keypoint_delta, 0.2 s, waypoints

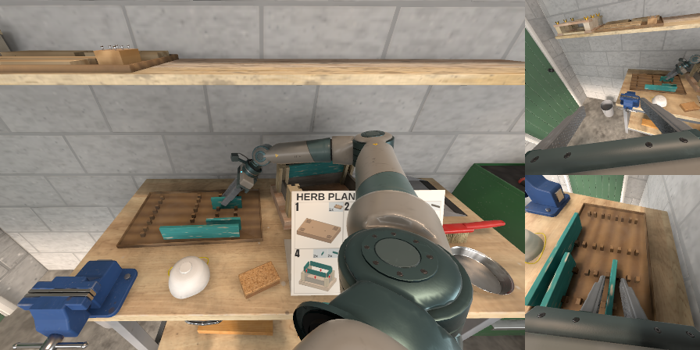R -152 551 612, -62 79 -4, -6 0 100, 34. L -426 92 -151, -35 55 76, 92 2 40, 128. Base. Head -49 35. Camera 1489, 0 57 82, 100 0 0

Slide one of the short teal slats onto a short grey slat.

R500506500498501533502501466 L500500500501499500501500500 B500500501 E501500
